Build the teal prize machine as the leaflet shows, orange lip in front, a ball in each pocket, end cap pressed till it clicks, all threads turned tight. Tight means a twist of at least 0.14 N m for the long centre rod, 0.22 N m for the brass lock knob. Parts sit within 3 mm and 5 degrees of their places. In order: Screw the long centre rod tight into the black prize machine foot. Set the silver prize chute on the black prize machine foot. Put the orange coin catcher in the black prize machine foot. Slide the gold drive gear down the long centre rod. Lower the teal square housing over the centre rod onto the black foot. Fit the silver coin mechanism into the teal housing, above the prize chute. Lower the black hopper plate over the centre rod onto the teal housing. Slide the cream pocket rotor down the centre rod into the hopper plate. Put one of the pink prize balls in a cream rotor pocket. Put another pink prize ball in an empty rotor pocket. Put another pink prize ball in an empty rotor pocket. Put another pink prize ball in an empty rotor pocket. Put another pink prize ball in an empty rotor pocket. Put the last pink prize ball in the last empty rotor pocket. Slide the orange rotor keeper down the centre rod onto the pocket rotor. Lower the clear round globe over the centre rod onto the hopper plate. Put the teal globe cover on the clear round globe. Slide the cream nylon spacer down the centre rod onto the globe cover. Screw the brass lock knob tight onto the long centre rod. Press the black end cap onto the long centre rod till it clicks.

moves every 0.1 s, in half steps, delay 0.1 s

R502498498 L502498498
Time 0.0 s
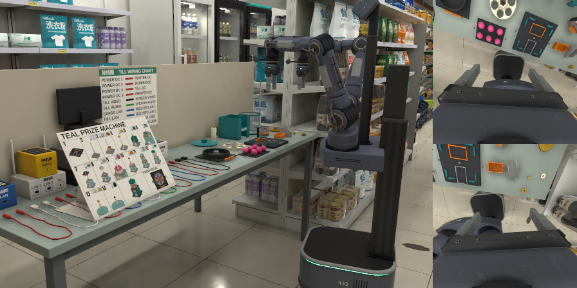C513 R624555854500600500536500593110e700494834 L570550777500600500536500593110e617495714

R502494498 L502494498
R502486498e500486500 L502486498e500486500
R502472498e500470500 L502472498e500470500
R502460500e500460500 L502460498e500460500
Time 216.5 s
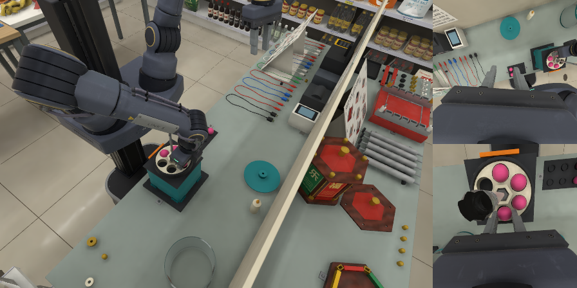C553 R483674358483598512554500584039e435568333 L540600415512598484420500440037e482545484

hold
hold
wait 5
R496500500
hold
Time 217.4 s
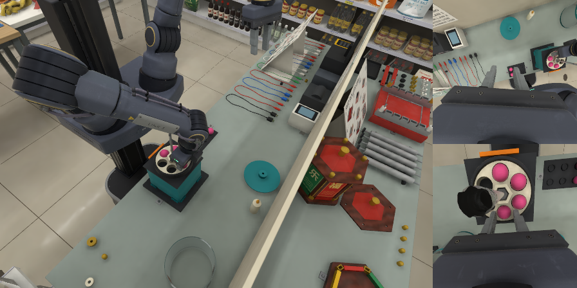C553 R483674358483598512554500584037e434568333 L540600415512598484420500440037e482545484

hold
hold
R502476498
R506454496500500500507
R512444500500504500500
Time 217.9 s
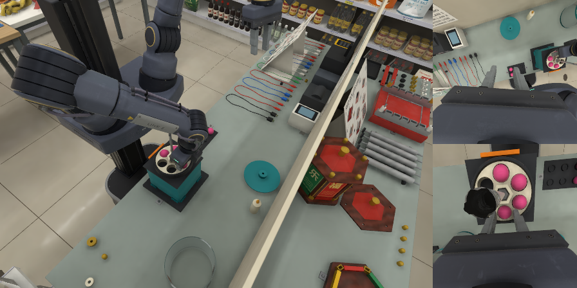C553 R484671357483598512554500584037e432567334 L540600415512598484420500440037e482545484

R520450508500510500500
R537474527500516500500
R557498547500522500500
R569520563500524500500
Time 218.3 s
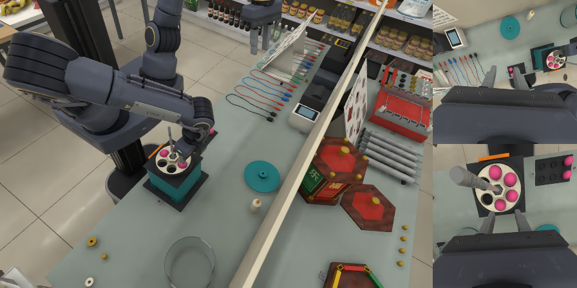C553 R490663361484598513561499579044e437566337 L540599415512598484420500440037e482545484

R577530570500526500500
R572534574500528500500
R564534581500528498500
R552536589500528498500
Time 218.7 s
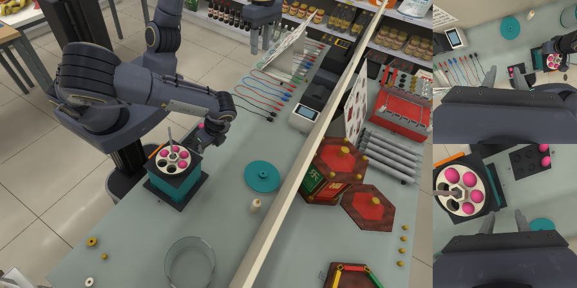C553 R507670376486598516576500565044e453573344 L540600415512598484420500440037e482545484

R538538595500526498500
R522540600500528500500
R506538604500528500500
R490536606500528498500
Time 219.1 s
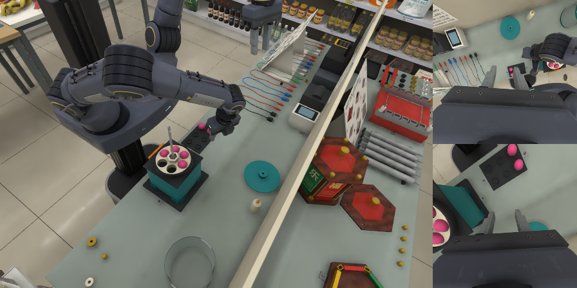C553 R514678397489598518588500548044e464577356 L540600415512598484420500440037e482545484

R478534602500528498500
R474536599500528498500
R476542594500526500500
R480550574500524500500
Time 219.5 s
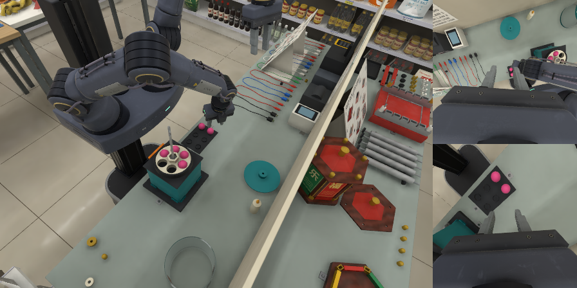C553 R510686419494598520596500529044e470578370 L540600415512598484420500440037e482545484

R487556546500520500500
R492552522500512500500
R496542506
R498522500500502498500
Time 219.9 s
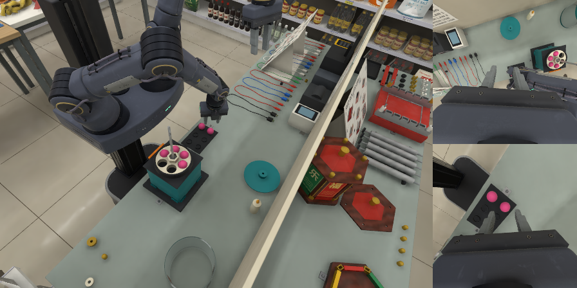C553 R508698428496598520598501517044e474583378 L540600415512598484420500440037e482545484

R498506498
hold
hold
hold
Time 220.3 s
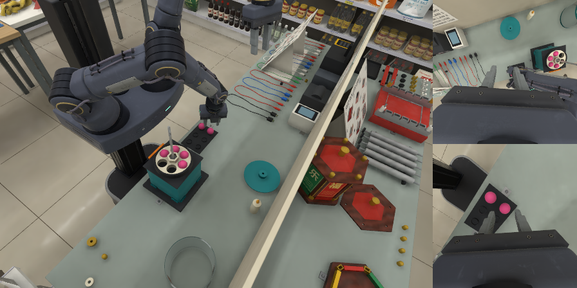C553 R508700428497598520599500517044e475583378 L540600415512598484420500440037e482545484

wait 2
R496518500502500500500
R496536500
R498546500
R498548500
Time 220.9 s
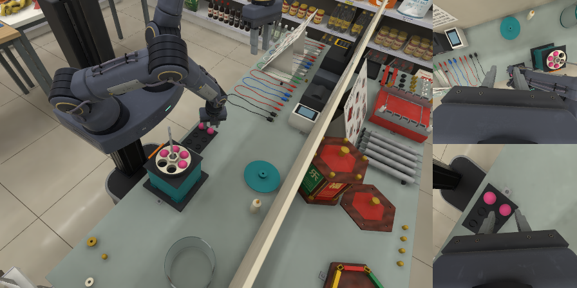C553 R508706428496598521599500517044e477588379 L540600415512598484420500440037e482545484

R496542500
R498528498
R498512498
hold
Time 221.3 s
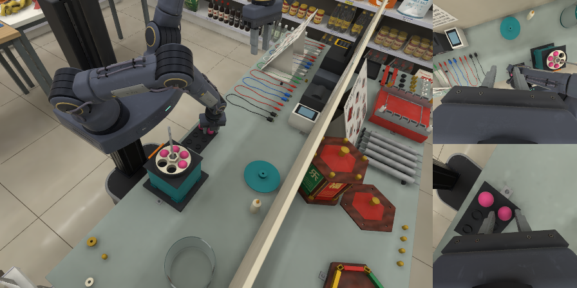C553 R508713428496598521599500517044e479593380 L540600415512598484420500440037e482545484

hold
R498498500500500500460
R498500500500500500460
R498500500500500500460
hold
R498498500500500500466
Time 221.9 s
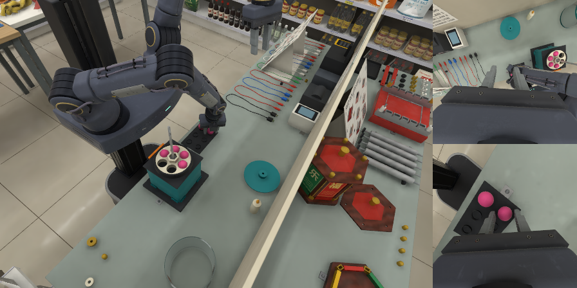C553 R508713428496598521599500517031e479593380 L540600415512598484420500440037e482545484

hold
hold
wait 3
R498474500
R498450500
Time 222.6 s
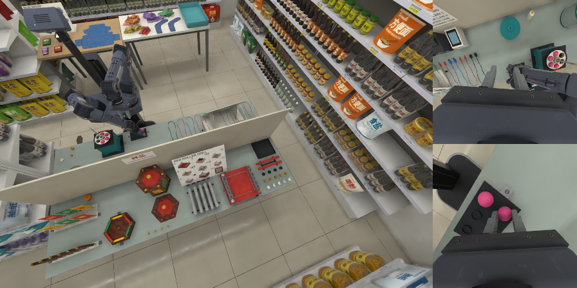C564 R336844437510598519588500453030e284725417 L355733407500598480400500501037e350678497

R498434501
R492428499
R477418489500502500500
R457412479500504500500
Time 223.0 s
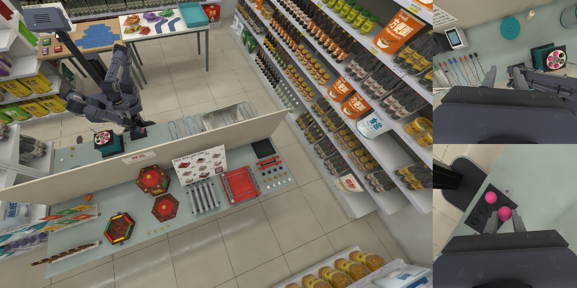C564 R335829436510598518588500452030e277713417 L355732407500598479400500501037e350678497

R443414473500506500500
R437414469500506500500
R433414467501506502500
R431414467501504502500
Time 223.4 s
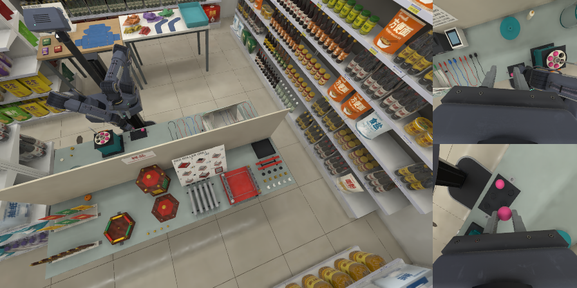C564 R322810429511598518586500448030e258699417 L355732407500598480400500501037e350678497

R432418468500504500500
R432416465500506500500
R432416465
R431416464501504502500
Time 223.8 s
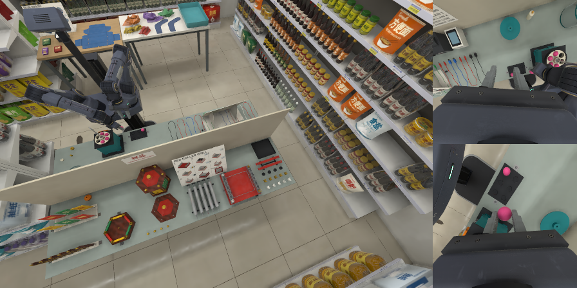C564 R308792422512598517584499446030e237689420 L354732407500598480400500501037e350678497

R429416465501506502500
R429416465500506500500
R431418467500504500500
R429418465500504500500
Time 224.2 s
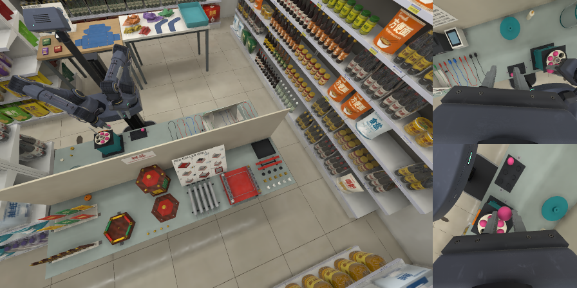C564 R293774414513598517582499442030e219683430 L354732407500598480400500501037e350678497

R431420464501506502500
R431422464501506502500
R428422463500506500500
R427426462498504501500
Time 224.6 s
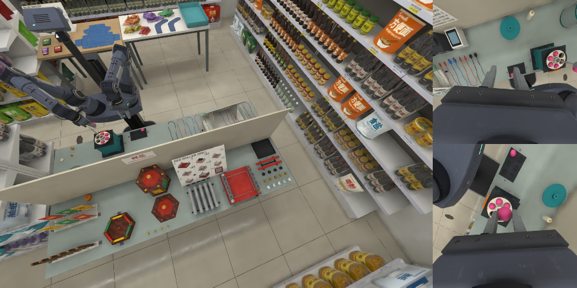C564 R278757406514598517579499439030e208680441 L354732407500598480400500501037e350678497

R429442465498504501500
R437464469501504502500
R457508479501504502500
R479548488
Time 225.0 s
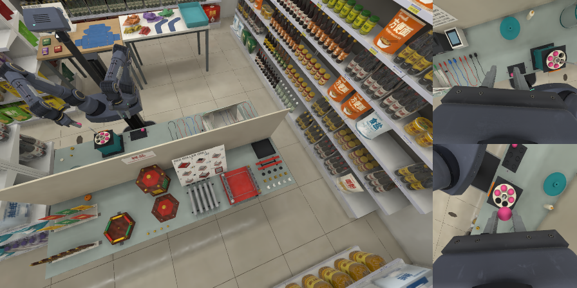C564 R265750400513598516577500437030e204679446 L354732407500598480400500501037e350678497

R491580494500502500500
R497594500
R500598503
R500590503497502500500
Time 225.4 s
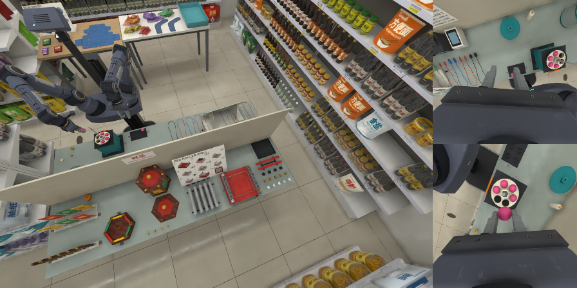C564 R264770399513598517577500436030e206681440 L354732407500598480400500501037e350678497

R498580501
R500572503
R500568503500500500500
R500562503
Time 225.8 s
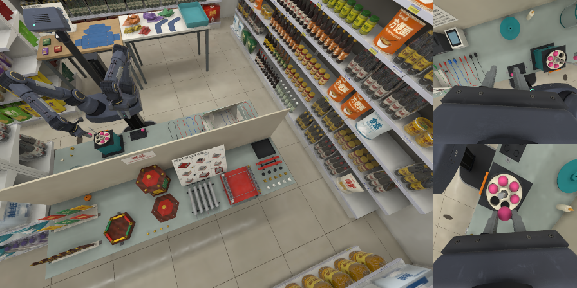C564 R264787399514598516576500435030e208684432 L354732407500598480400500501037e350678497

R498554501
R498548501
R498542501
R500540503
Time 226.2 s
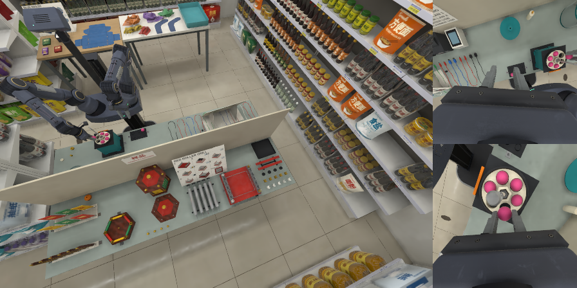C564 R264798399514598516576500435030e210688425 L354732407500598480400500501037e350678497

R500536503
R500532503
R498528501e515508484
R498522501e513506488
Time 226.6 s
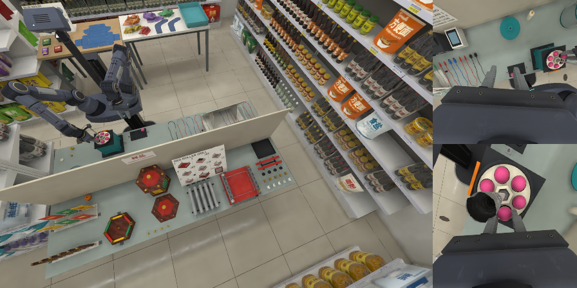C564 R264805399514598516576500435030e213690420 L354732407500598480400500501037e350678497

R500512503
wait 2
R498498501500500500510
R498498501500500500507
hold
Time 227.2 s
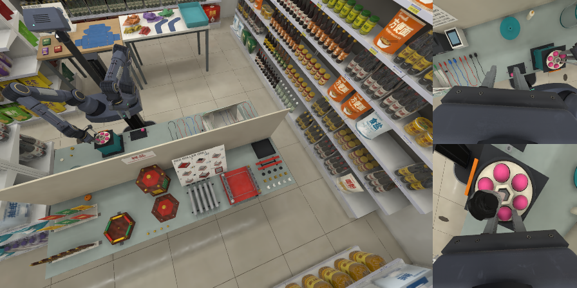C564 R264807399514598516576500435030e214691419 L354732407500598480400500501037e350678497

hold
hold
hold
hold
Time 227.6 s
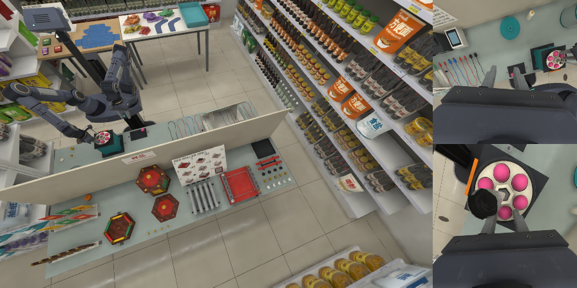C564 R264807399514598516576500435037e214691419 L354732407500598480400500501037e350678497

hold
R497478500
R494452495500500500507
R493428490
R496416491
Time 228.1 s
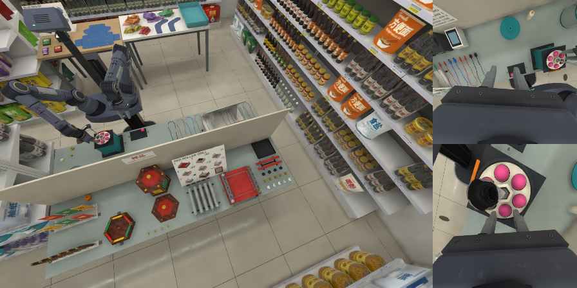C564 R263800398514598516576500435040e211687425 L354732407500598480400500501037e350678497

R512422489
R535432487
R565456484500502500500
R594474483
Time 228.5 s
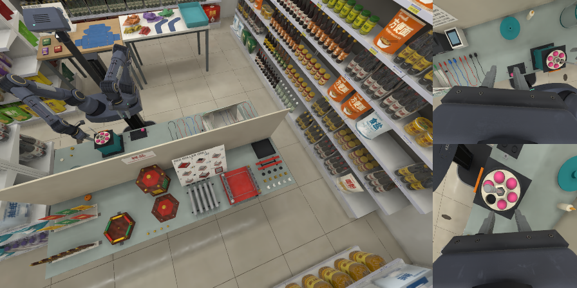C564 R267785395514598516576500435044e212685429 L354732407500598480400500501037e350678497

R605492484
R604500486
R608506488
R610508494
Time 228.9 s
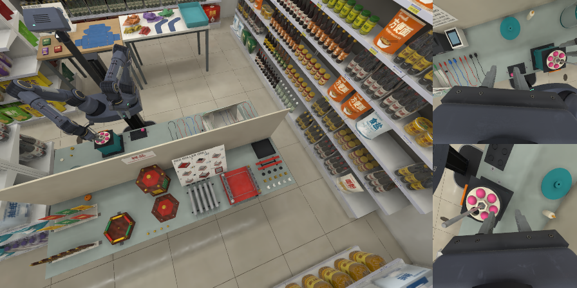C564 R290783391513598516576500435044e226690418 L354732407500598480400500501037e350678497

R608510505499502498500
R603510521
R592512541
R581512559
